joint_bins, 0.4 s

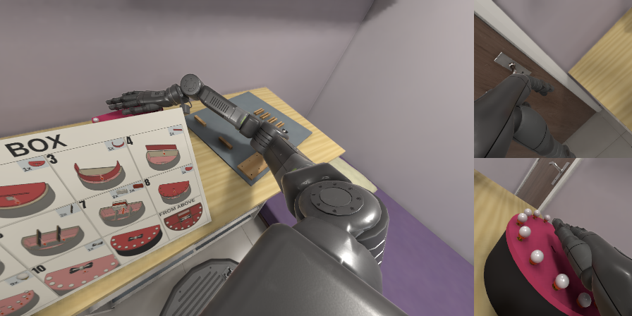R joints 66 42 -41 73 101 -53 -48, 669 -206 49, 27 37 -89, 52 72 46, 28, tips 55 104 74, 26 141 100, 4 154 102, -17 142 101, -40 123 85. L joints 112 40 -54 47 79 -92 -21, 656 377 282, -1 0 -100, -89 45 1, 96, tips 15 13 123, 23 -104 125, 6 -106 126, -10 -40 66, -21 -39 59. Torso joints 161. Base. Head -47 43. Camera 146 -60 454, 35 -54 -77, -72 -68 15

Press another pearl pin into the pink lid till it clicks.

119 128 129 131 126 135 126 76 128 128 128 128 128 128 128 128 128 128 128 128 128 128 128 128 128 128 128 128 128 128 255 128 128 128 128 128 128 128 128 128 128 128 128 128 128 128 128 128 128 128 128 128
